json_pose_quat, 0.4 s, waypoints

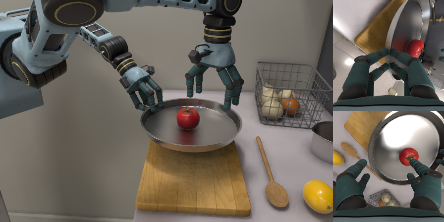R 339 -546 194, 0 0 -100, 0 100 0, 89, tips 19 -53 131, 19 53 131, -19 52 131, -19 -53 131. L 338 -351 100, 5 -73 -69, 1 -69 73, 0, tips 18 8 131, 19 -7 130, -19 -4 129, -19 10 131. Camera -203 -885 466, 66 60 -45, 67 -74 0
{"right": {"position": [0.339, -0.546, 0.194], "rotation": [0.001, 0.000, -1.000, -0.002], "gripper": 0.089, "thumb": [0.019, -0.053, 0.131], "index": [0.019, 0.053, 0.131], "middle": [-0.019, 0.052, 0.131], "ring": [-0.019, -0.053, 0.131]}, "left": {"position": [0.338, -0.351, 0.100], "rotation": [0.395, 0.918, 0.016, 0.022], "gripper": 0.000, "thumb": [0.018, 0.008, 0.131], "index": [0.019, -0.007, 0.130], "middle": [-0.019, -0.004, 0.129], "ring": [-0.019, 0.010, 0.131]}}

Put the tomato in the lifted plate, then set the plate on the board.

{"right": {"rotation": [0.001, 0.000, -1.000, -0.001], "middle": [-0.019, 0.053, 0.131]}, "left": {"position": [0.338, -0.352, 0.079], "rotation": [0.406, 0.913, 0.016, 0.023], "thumb": [0.019, -0.020, 0.111], "index": [0.018, 0.026, 0.107], "middle": [-0.020, 0.025, 0.110], "ring": [-0.020, -0.029, 0.097]}}
